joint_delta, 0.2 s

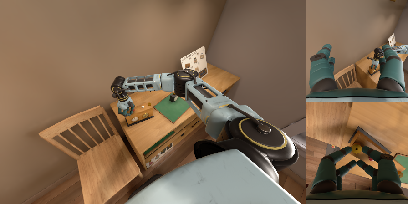R joints 79 27 -93 78 -98 80 -64, 531 -121 133, 0 -1 -100, 44 -90 0, 23, tips 19 -20 131, 19 19 131, -19 8 128, -19 -9 128. L joints 25 55 20 141 -98 66 -75, 436 198 561, 79 -60 -14, -61 -79 -1, 112, tips 19 66 131, 19 -66 131, -19 -66 131, -19 66 131. Torso joints 774. Base. Head -33 48. Camera 119 -42 672, 55 -37 -75, -55 -83 0

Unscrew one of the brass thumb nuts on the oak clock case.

R489490515501488505840510t500494500i500505500m500513502r500489502 B500500500
